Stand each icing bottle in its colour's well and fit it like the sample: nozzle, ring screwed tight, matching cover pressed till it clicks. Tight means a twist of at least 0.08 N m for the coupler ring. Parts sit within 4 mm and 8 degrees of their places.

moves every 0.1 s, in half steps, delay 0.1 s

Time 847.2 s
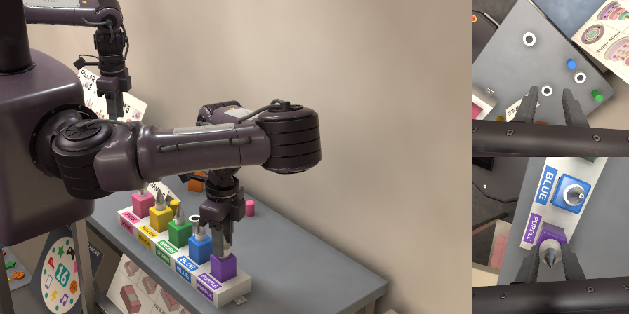C527 R496706536500600500554500584030e521612471 L423687660500600500524500597034e357603631

R500500496500616500500
R499500497500614500500e502512501
R499500497500598500500e500496504
R499500497500574500500e498484506
R499500497500542500500
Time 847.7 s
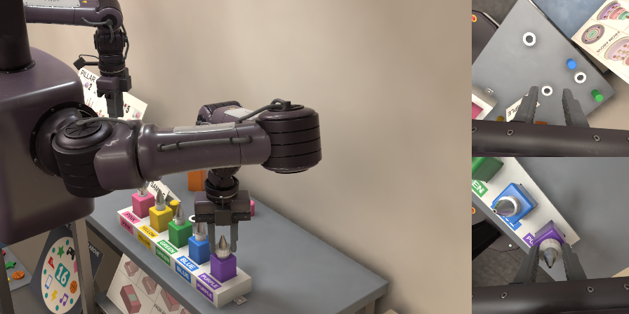C527 R496706535501600500600499498031e521611472 L423687660500600500524500597034e357603631

hold
hold
hold
R499500497502526501500
R499500497502550501500
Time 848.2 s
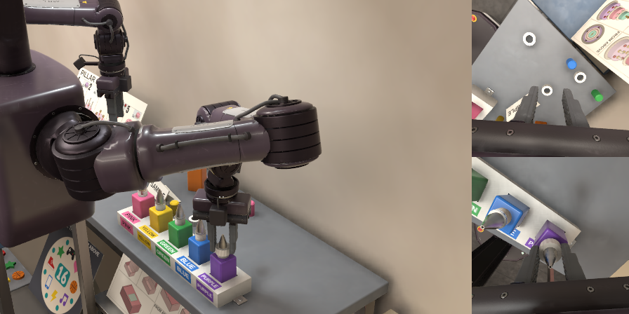C527 R496706535500600500598499479030e521609472 L423687660500600500524500597034e357604631

R500500496500560500500
R500500496500558500504
R501500498500536500490
R501500498500514500500e500496504
R501500498500504500504
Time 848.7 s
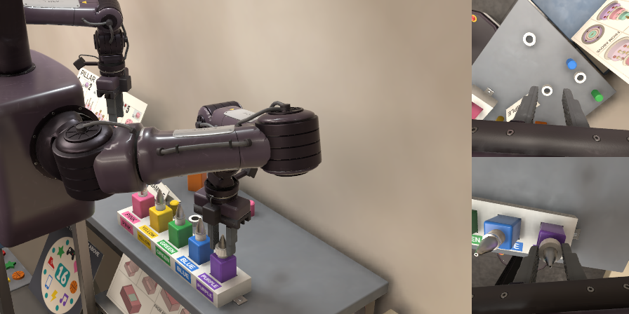C527 R495706535500600500580500440031e521612471 L423687660500600500524500597034e357604631

hold
hold
hold
hold
hold
R501500498500500500514
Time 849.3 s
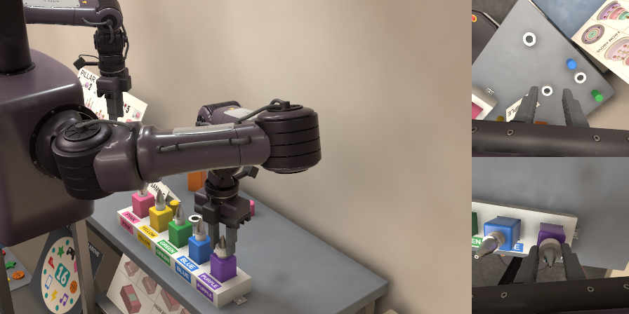C527 R495706535500600500579500439031e521611472 L423687660500600500524500597034e357603631

R501498498500500500511
hold
hold
hold
hold
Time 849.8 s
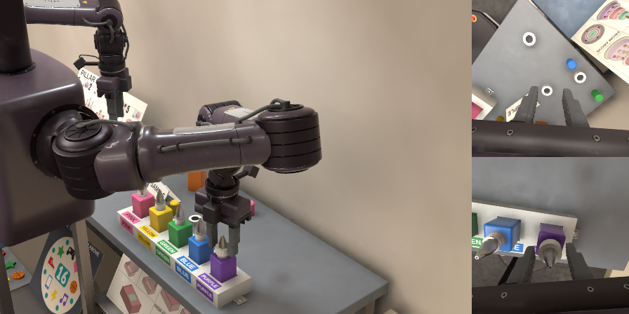C527 R496706536500600500579500439042e521611472 L423687660500600500524500597034e357603631

hold
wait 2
R500480496e498480499 L505510504500486500518
R501456496e495460496 L510526514500466500500
R509424493e487432484 L516548527500440500500
R523400485e476414466 L524566539500416500500
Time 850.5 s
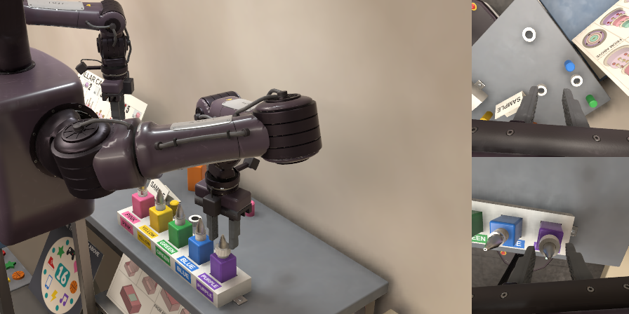C527 R496699535500600500579500439042e521607471 L425692663500600500505500600041e359603631

R555402471e474430443 L528578546502402501500
R587420455e477460430 L529582549502398501500
R607440446e476472433 L530578545503400499500
R614454444e480484450 L529572543503406499500
R612464445e488496464 L520554533501430498500
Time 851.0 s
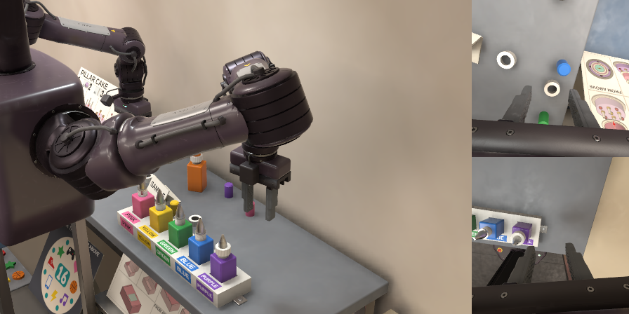C527 R517678525500600500579500439042e514591455 L433713676500600500424500565052e376612635

R604472449e494500476 L510534519501456498500
R578482461e497500490 L504514508502478501500
R548488473 L499502502
R523494485 L498498499501500498500
hold
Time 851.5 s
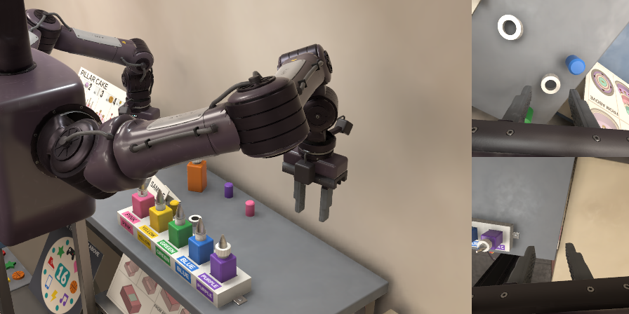C527 R539672515499600500579501439042e511591447 L435720680499600500408500540052e384619635

hold
hold
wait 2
R498500499
hold
hold
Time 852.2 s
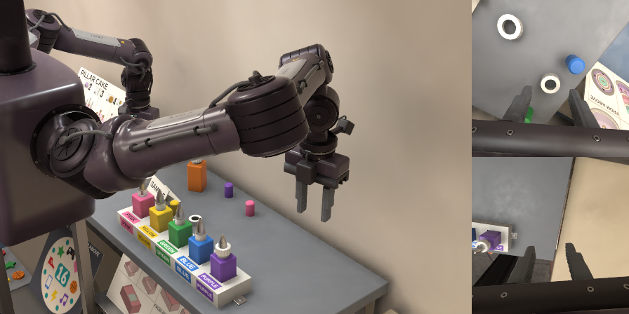C527 R539672515500600500579500439042e511591447 L435720680500600500408500540052e384619635

hold
L497516497
L498534495
L498542495
L499540497500500500473
L498524499
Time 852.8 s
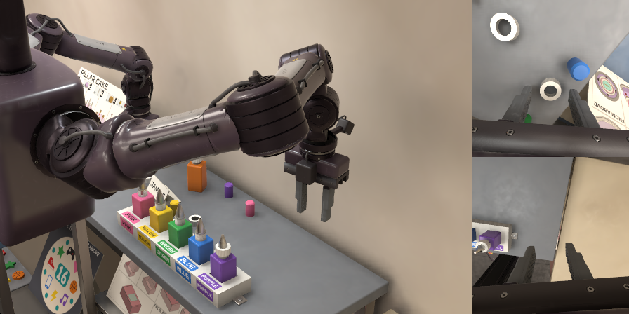C527 R539672515500600500579500439042e511591447 L435727680500600500408500540052e385622634

L499508497
hold
L497498497
hold
hold
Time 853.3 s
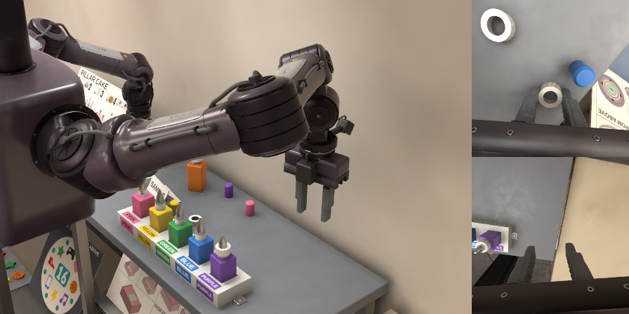C527 R539672515500600500579500439042e511591447 L435730680500600500408500540031e387625634

hold
hold
L499472497
L499444497
L499434497
L497440497
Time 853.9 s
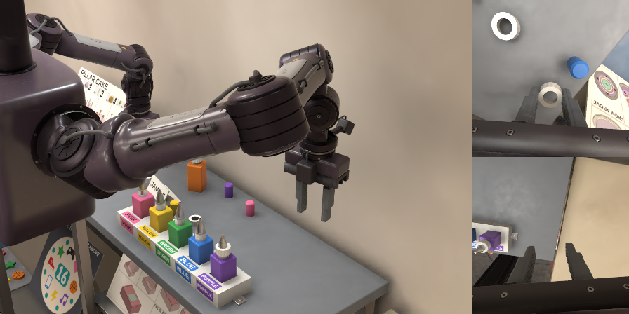C527 R539672515500600500579500439042e511591447 L435723680500600500408500540031e384622635

L499462497
L499488497
R498500499
hold
L498496495502502501500
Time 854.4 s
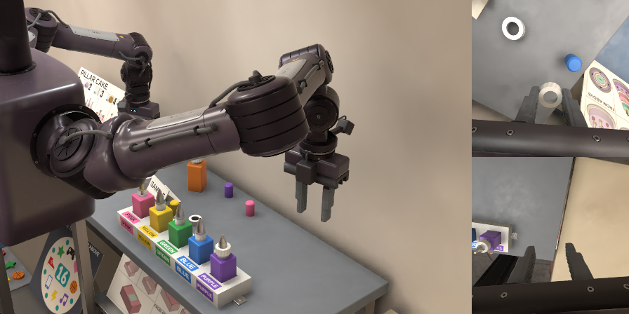C527 R539672515500600500579500439042e511591447 L435717680500600500408500540031e382618635

L499486487502508501500
L500474472500516500500
L507462441500530500500e477472500
L511456412500544500500e467468498
L514454392500552500500e469474497
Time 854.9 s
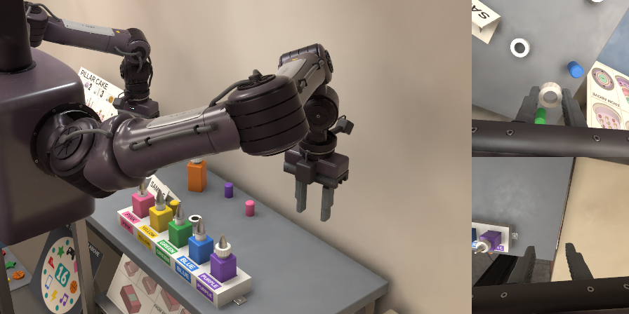C527 R539672516500600500579500439042e511591447 L436710671500600501417500556031e378614635

L515456384497556501500e480480497
L516458382497558501500e491478497
L517462380500558500500e497480497
L517464380500556500500e510480497
L515466380497556501500
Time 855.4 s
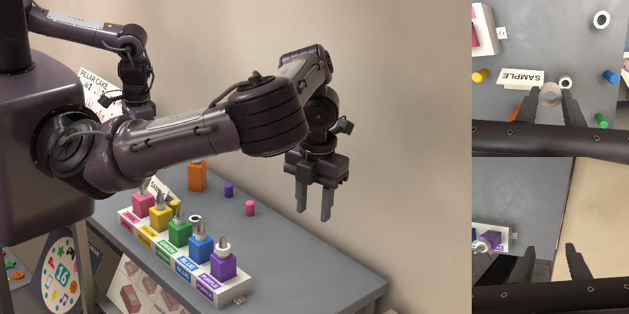C527 R539672515500600500579500439042e511591448 L441699639500600501458499591031e370608634

L515468378497558501500e536474496
L517472378498556499500e546460491
L516478382499554502500e557462491
L514486394499550502500e558476492
L509498422498536499500e545490493
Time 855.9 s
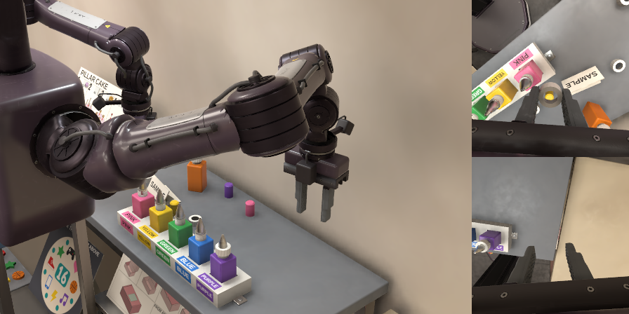C527 R539672515500600500579500439042e512591448 L445692607500600501510499600031e379599632

L504508455498522499500
L499506480498510499500
L498502495
hold
hold
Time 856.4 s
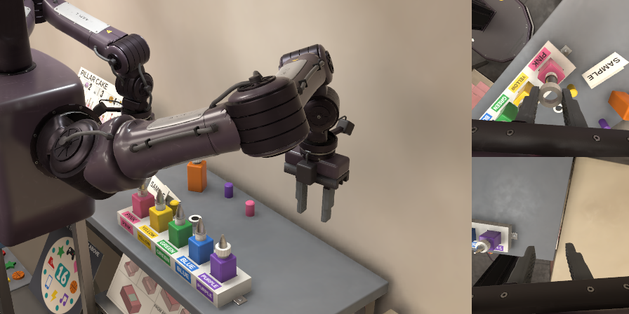C527 R539672515500600500579500439042e511591448 L446693598500600500524500597031e386598631

hold
hold
L497498501
hold
L497500501
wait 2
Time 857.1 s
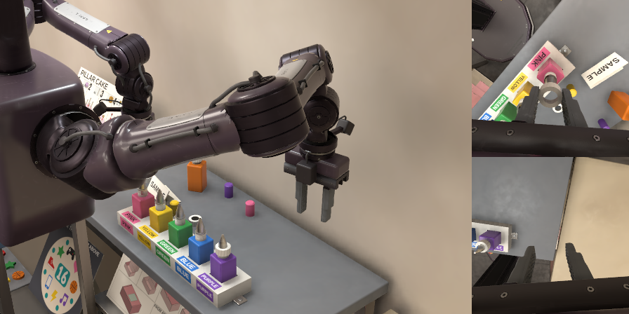C527 R539672515500600500579500439042e511591448 L446693598500600500524500597031e385598631

hold
L496510499
L496522499
L497530501
L497534501
L498532499500490500500
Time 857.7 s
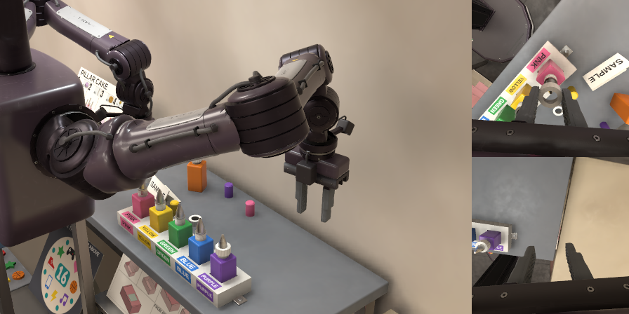C527 R539672515500600500579500439042e511591448 L446697598500600500524500597031e387600632

L496526499500478500500
L496516499501456498500e509510499
L498510499501438498500
L498508499500428500500
L497508501500426500500
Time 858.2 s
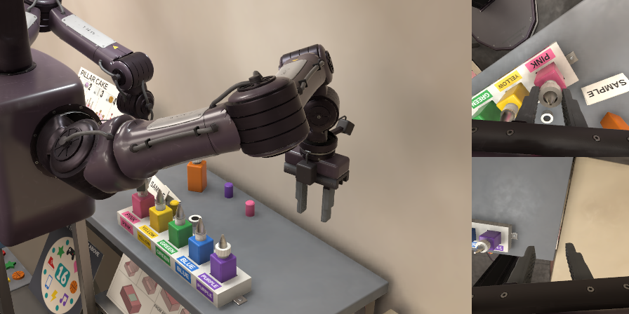C527 R539672515500600500579500439042e511591448 L446704598500600500492500600031e388604632

L497506501500432500500
L498508499500444500500e504508501
L498504499500468500500
hold
hold
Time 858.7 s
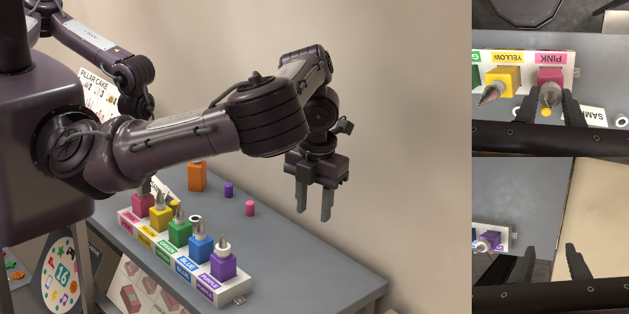C527 R539672515500600500579500439042e511591448 L446705598500600500442500582032e388607633

L498504499500528500500
L498504499500560500500
L496504499500588500500e508486496
L496504499500606500500
L496504499500614500500
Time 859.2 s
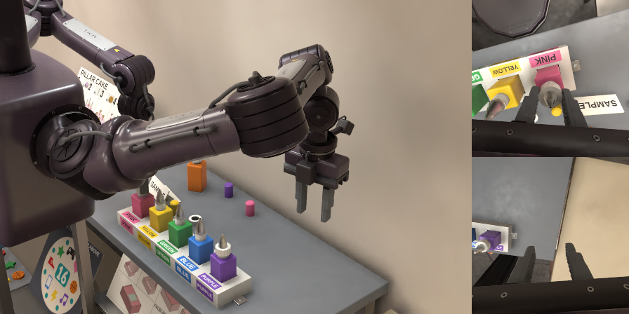C527 R539672515500600500579500439042e511591448 L446705598500600500477500597032e389605633

L496504499500616500500e508488496
L496504499500618500500
L498504499500618500500e511482493
L498504499500618500500
L497504501500616500500
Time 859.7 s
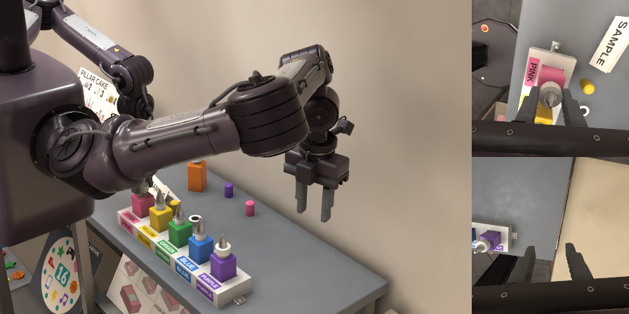C527 R539672515500600500579500439042e512591448 L446705598500600500575500566032e390601631

L497504501500616500500e504502500
L497504501500618500500
L498504499500618500500
L496504499500616500500e504506500
L496504499500616500500
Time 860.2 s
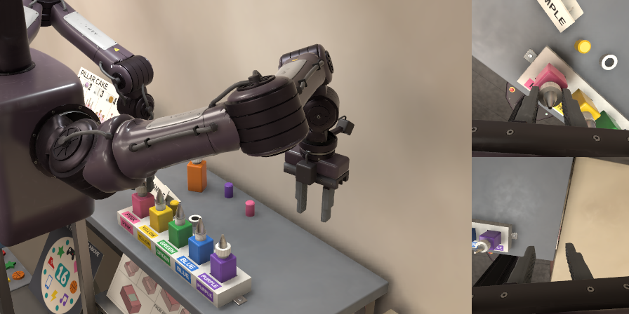C527 R539672515500600500579500439042e512591448 L446706598500600500593500464032e391599631

L496504499500618500500
L498504499500618500500e504502500
L498504499500616500500
L498504499500616500500
L498504499500618500500e501510503
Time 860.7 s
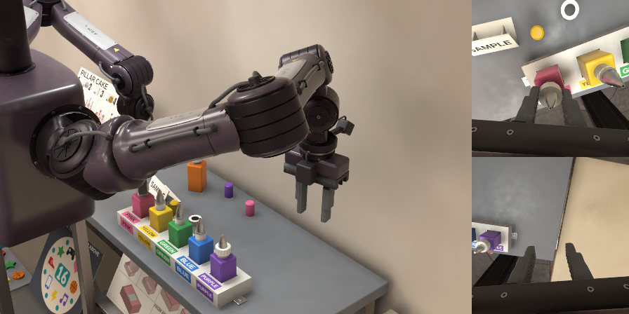C527 R539672515500600500579500439042e511591448 L446706598500600501511501401032e391599631

L498504499500618500500
L498504499498616499500
L498504499500616500500e504506501
L498504499500616500500
L498504499500618500500
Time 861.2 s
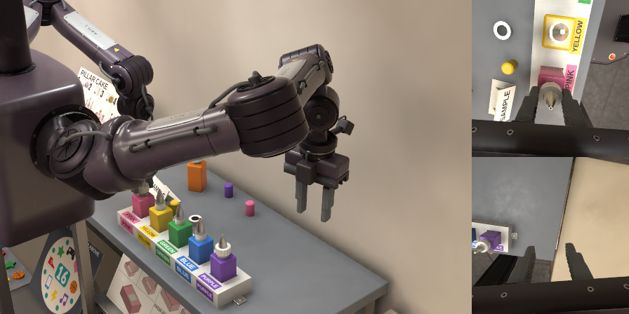C527 R539672515500600500579500439042e511591448 L446706599500600500417500444032e391600631

L498504499500614500515
L497502497500598500511
L497502497500576500500
L496502499500544500500
hold
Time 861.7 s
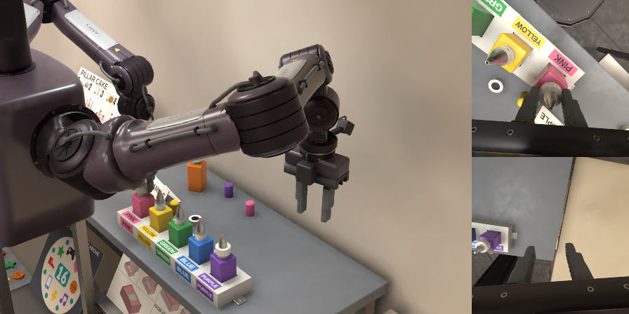C527 R539672515500600500579500439042e511591448 L446706599500600500406500534032e392597630

L496502499
hold
hold
hold
hold
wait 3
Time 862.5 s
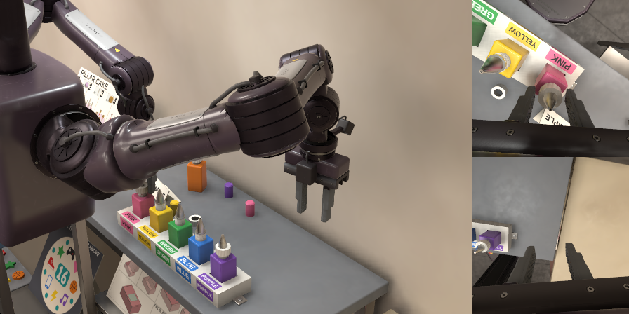C527 R539672515500600500579500439042e511591448 L446706598500600500408500540043e392597630

L496500499500472500500
L496500499500440500500
L497498501501414498500e496512505
L497498501501396498500
L496500499500388500500
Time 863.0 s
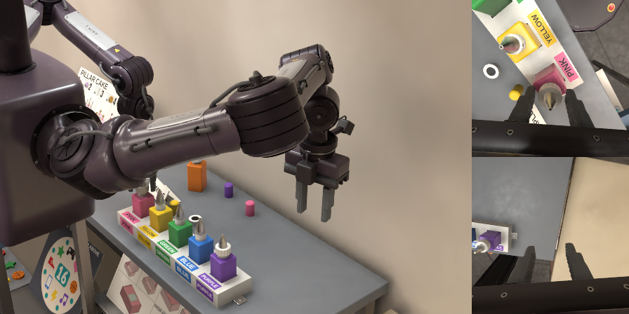C527 R539672515500600500579500439042e511591448 L446706599500600500400500490043e391599631

L498500499500386500500e499514504
L498498499500388500500
L498498499501388498500
L496500499501388498500
L496498499500386500500e499514504
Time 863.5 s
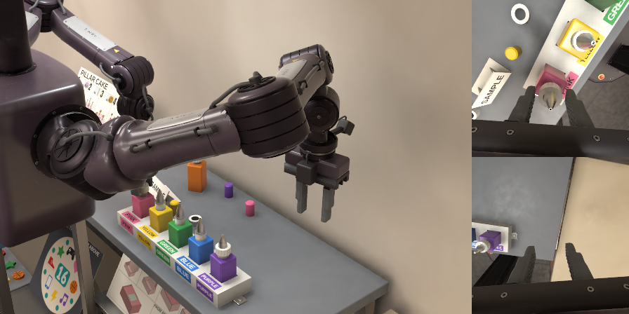C527 R539672515500600500579500439042e511591448 L446706598500600500462500408043e389603632

L498498499500386500500
L500500500500388500500
L498500499500388500500
L497498501500386500500e499512502
L496498499500386500500
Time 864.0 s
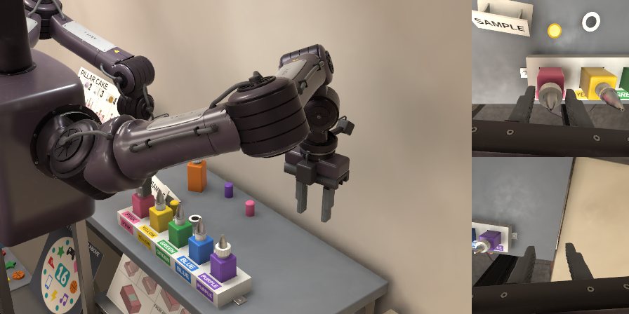C527 R539672515500600500579500439042e511591448 L446706598500600500564500423043e388608633

L498498499502388501500
L498500499502388501500e504510501
L498498499501388498500
L496498499500388500500e503494499
L496500499500386500500e504490500
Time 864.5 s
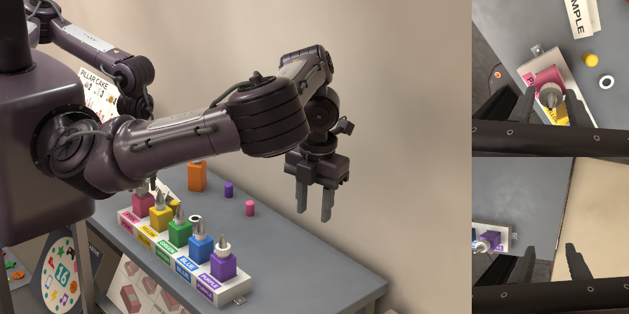C527 R539672515500600500579500439042e511591448 L446706598500600500598500519043e387611634

L498498499500386500500
L498498499500388500500e502510501
L497500501500388500500e508492496
L498498499500386500500
L498498499500386500500e499504502
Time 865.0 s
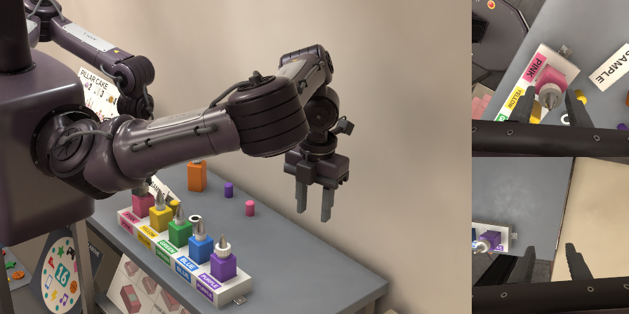C527 R539672515500600500579500439042e512591448 L446706599500600500529500596043e387610634

L498498499500390500482
L498500499500406500500
L498500499500428500500
L496498500500460500500
L496498499
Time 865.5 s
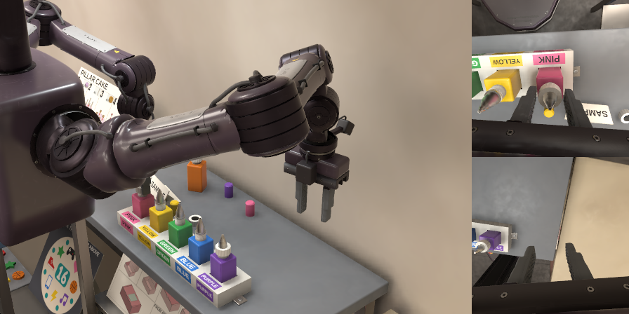C527 R539672515500600500579500439042e512591448 L446706598500600500447500585032e387613634

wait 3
L498498499500500500504
hold
hold
L498498499501528498500e503490499
L498498499500560500500
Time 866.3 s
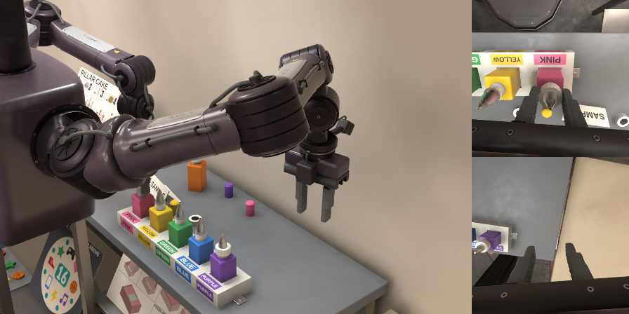C527 R539672515500600500579500439042e512591448 L446706598500600500448500585032e387613634

L498498499500586500500
L498500499500604500500e508488496
L498500499500610500500
L498500499500612500500
L498500499500612500500e504488500
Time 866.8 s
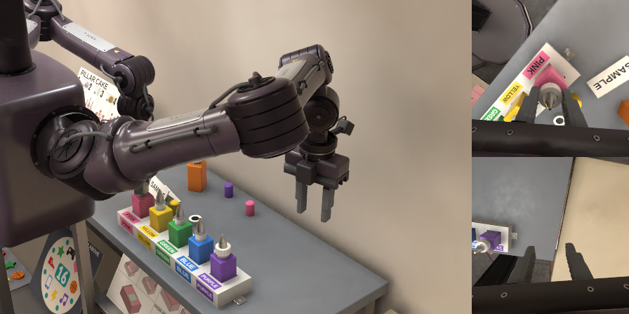C527 R539672515500600500579500439042e511591447 L446706598500600500535500594032e388610633

L496500499500614500500
L496500499500614500500e508480495
L496500499499612502500
L496500499499612502500
L496500499499612502500
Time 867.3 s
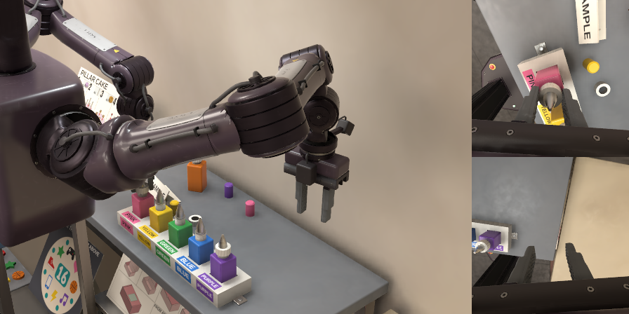C527 R539672515500600500579500439042e511591448 L446706598500600501599500514032e389605633

L496500499499612502500e510482495
L496500500499614502500
L496500500500614500500
L496500500500612500500e512482492
L496500499499612502500
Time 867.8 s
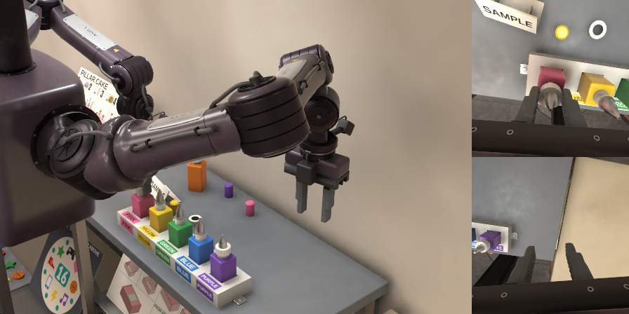C527 R539672515500600500579500439042e511591448 L446706598500600500559500419032e389602632

L498500499502612501500e506502500
L498500499500612500500
L497500501500612500500
L497500501500614500500e504500500
L497500501500614500500
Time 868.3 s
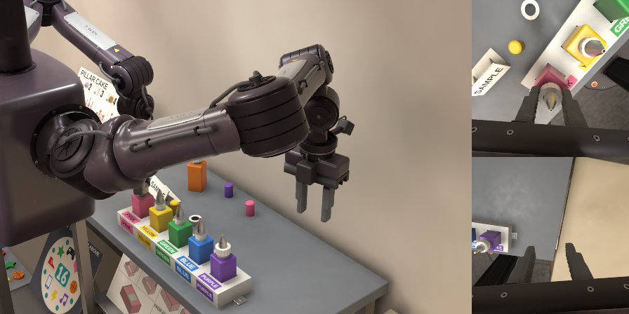C527 R539672515500600500579500439042e511591448 L446706598500600500457500410032e391599631

L497500501500612500500
L498500499500612500500e501508503
L497500501500612500500
L497500501500610500515
L498500499500594500511
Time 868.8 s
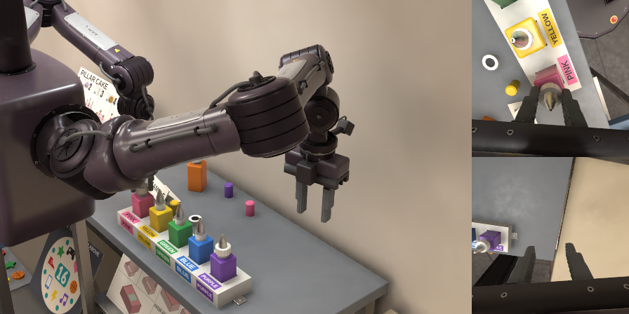C527 R539672515500600500579500439042e511591448 L446706598500600500400500495032e391600631

L498500499500572500500
L498500499500540500500
hold
hold
hold
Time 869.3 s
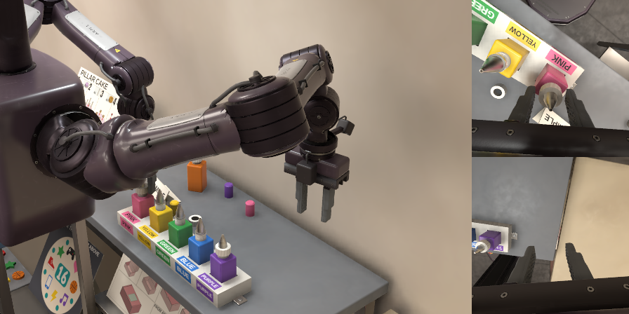C527 R539672515500600500579500439042e511591448 L446706598500600500408499538043e392598630

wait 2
L496500500500472500500
L497500501500442500500
L498500499501418498500
L498498499501400498500
L498498499500392500500e499514504
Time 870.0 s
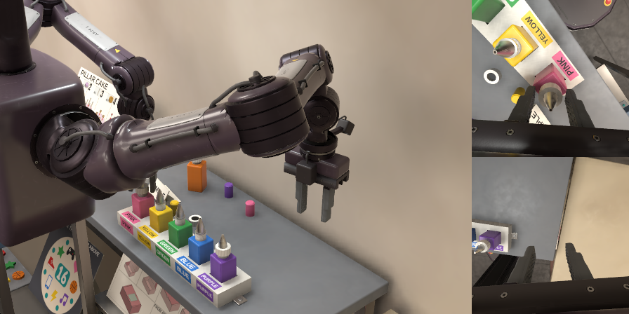C527 R539672515500600500579500439042e511591448 L446706598500600500400500500043e391600631

L497498501500392500500
L498500499500392500500
L496500499500392500500
L498498499501392498500e499512502
L497498501503390499500
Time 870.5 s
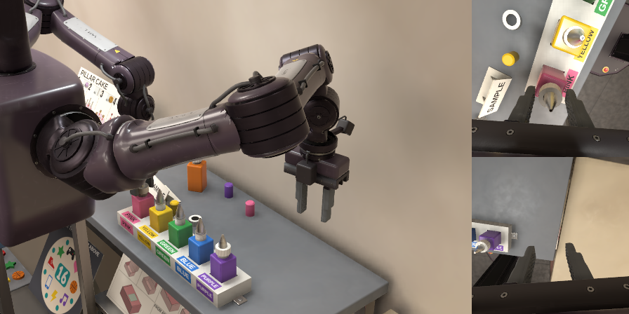C527 R539672515500600500579500439042e511591448 L446706598500600500448500414043e389605633

L498500499500390500500
L498500499500392500500
L498498499500392500500e502510501
L496498499500392500500
L498498499500392500500
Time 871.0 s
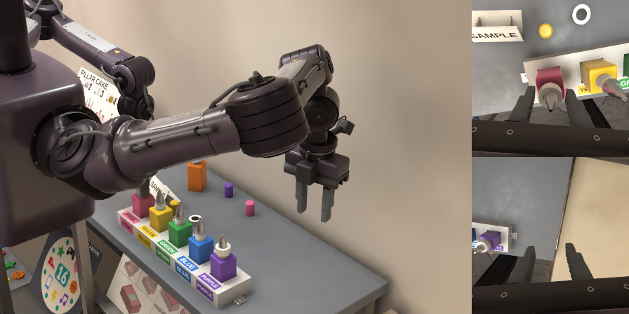C527 R539672515500600500579500439042e511591448 L446706598500600500548500412043e388609633

L498500499500390500500
L497500501503390499500e504510500
L496500499502392501500e507494498
L499498497500392500500e504488500
L498498499500392500500
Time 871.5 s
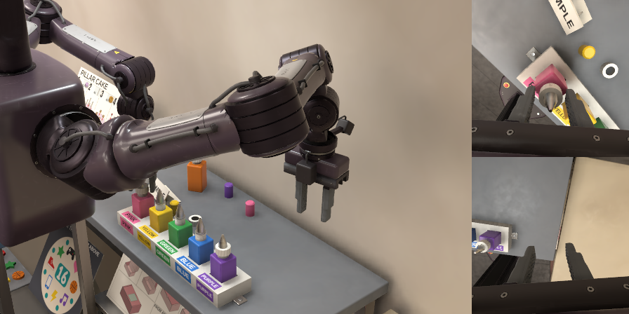C527 R539672515500600500579500439042e511591448 L446706598500600500600500497043e387611634

L497498501501392498500
L496500500500392500500e503496499
L498498499500390500500e507486498
L498498499500394500482
L498500499500410500500e502506501
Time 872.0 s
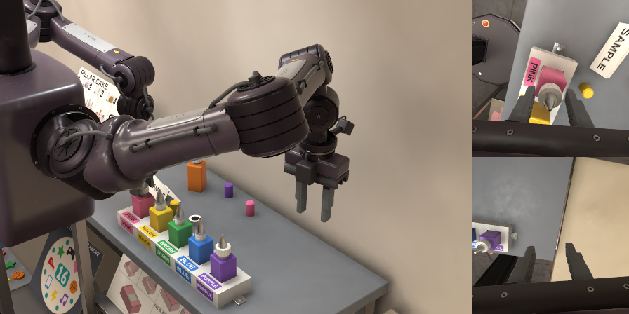C527 R539672515500600500579500439042e511591448 L446706599500600500553500585043e387610634

L498500499500430500500
L498498499500462500500
L496498499500488500500
hold
hold
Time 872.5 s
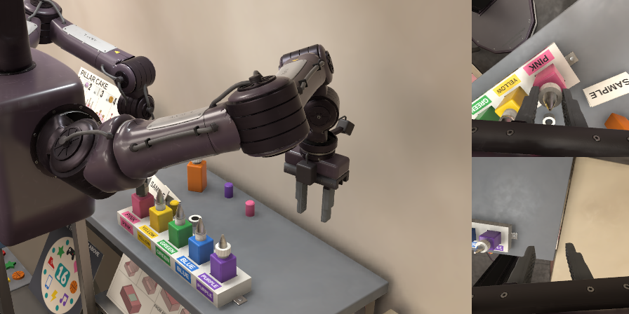C527 R539672515500600500579500439042e512591448 L446706598500600500503500600031e387611634

L498498499
L498498499500500500504
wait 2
L498498499500528500500
L498498499500558500500
L498498499500584500500
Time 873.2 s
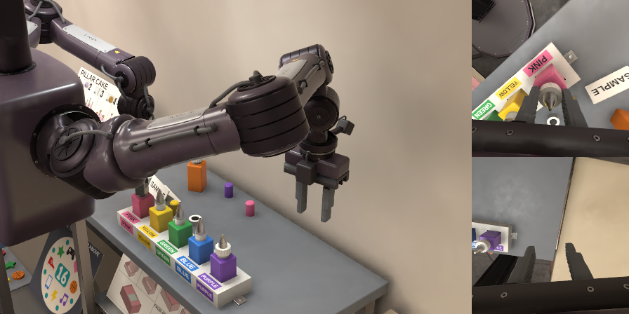C527 R539672515500600500579500439042e511591448 L446706598499600500518500598031e387611634

L498498499500600500500e508484496
L496500499500608500500
L496500499500608500500
L497498501500608500500e505486498
L497498501500610500500
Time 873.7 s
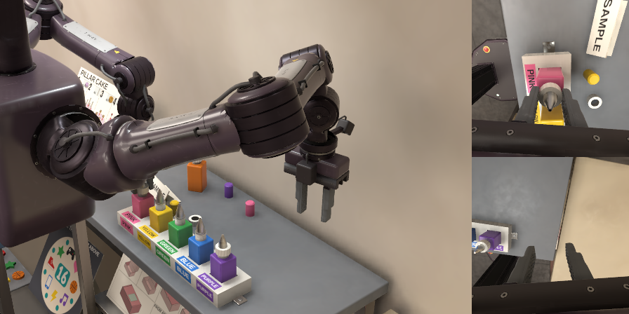C527 R539672515500600500579500439042e511591447 L446706598500600500591500541031e388609633

L496500499500610500500e508484496
L496500499500608500500
L498500499500608500500
L498500499500608500500e508484495
L497500501499610502500
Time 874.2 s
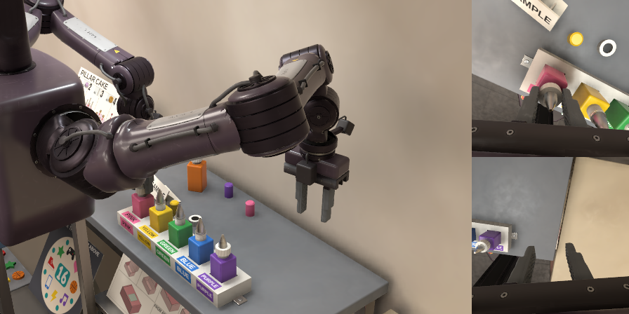C527 R539672515500600500579500439042e512591448 L446706598500600501582500442031e389605632

L496500500499610502500
L496500500500608500500e509480493
L496500499500608500500
L498500499500608500500e507500498
L497500501500610500500
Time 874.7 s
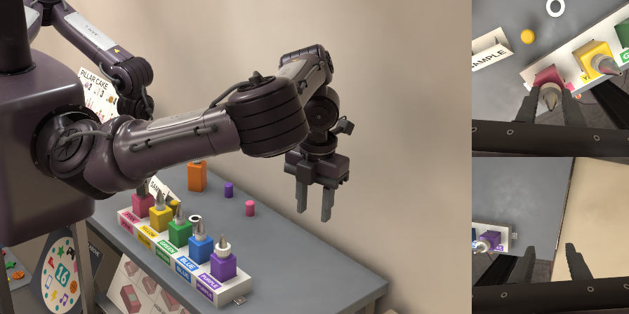C527 R539672515500600500579500439042e511591448 L446706598500600500491500400031e391599631

L497500501500610500500
L498500499500610500500e504508501
L498500499500608500500
L497500501500608500500
L498500499500608500500
